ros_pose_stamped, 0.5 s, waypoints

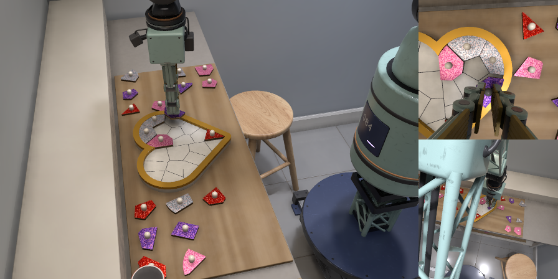R 685 -106 85, 0 0 -100, -19 -98 0, 12. Base. Camera 772 752 783, -15 -70 -70, -98 22 -1
pose: {position: {x: 0.6850, y: -0.1056, z: 0.0854}, orientation: {x: -0.995, y: 0.095, z: -0.001, w: 0.002}}
gripper: {position: 0.0117}
base: {forward: 0.0000, left: 0.0000, turn_left: 0.000}

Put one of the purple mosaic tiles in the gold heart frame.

pose: {position: {x: 0.6857, y: -0.1057, z: 0.0639}, orientation: {x: -0.995, y: 0.096, z: -0.001, w: 0.002}}
gripper: {position: 0.0000}
base: {forward: 0.0000, left: 0.0002, turn_left: 0.000}
